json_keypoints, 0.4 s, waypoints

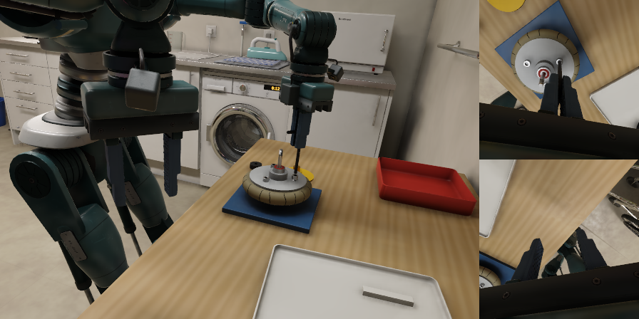R 307 -410 182, 0 0 -100, -77 -64 1, 49. L 483 -85 153, 0 -1 -100, 57 -82 1, 5. Base. Camera 463 -737 371, -14 91 -38, 98 17 6
{"right": {"points": [307.5, -409.8, 302.4, 333.5, -388.3, 182.2, 280.5, -432.0, 182.6]}, "left": {"points": [483.0, -84.1, 273.5, 489.9, -95.7, 153.5, 475.5, -74.9, 153.4]}, "base": [0.0, 0.0, 0.000]}

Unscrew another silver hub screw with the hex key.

{"right": {"points": [307.5, -409.9, 302.4, 333.4, -388.4, 182.2, 280.4, -432.1, 182.6]}, "left": {"points": [482.9, -80.9, 274.1, 478.8, -91.1, 154.2, 485.0, -72.1, 154.0]}, "base": [0.1, 0.0, 0.000]}
